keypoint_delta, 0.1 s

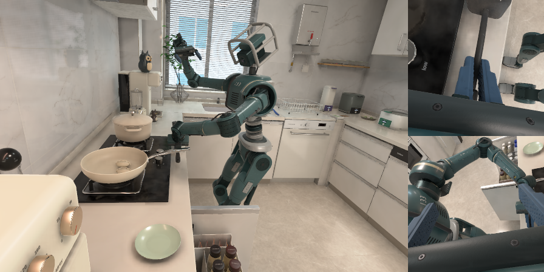R -75 34 1342, 42 39 -82, -91 20 -36, 110. L -112 516 1177, -7 79 61, 99 -1 12, 8. Camera 1418, 3 34 94, 100 -7 0

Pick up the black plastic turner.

R500500500 L504448500481500498498500498
